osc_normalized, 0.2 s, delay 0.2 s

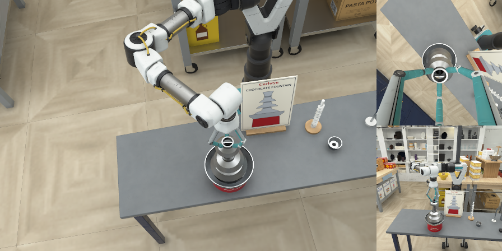R 526 -302 325, -1 0 -100, -29 96 0, 37, tips 0 -23 198, 22 13 199, -22 13 199. Base. Camera 1087 -430 1519, -49 1 -87, 21 97 -11

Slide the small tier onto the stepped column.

[0.002, 0.000, -0.014, 0.000, 0.000, 0.000, 0.74, 0.000, 0.000, 0.000, 0.000, 0.000, 0.000, 0.000, 0.000, 0.000, 0.000, 0.000, 0.000]
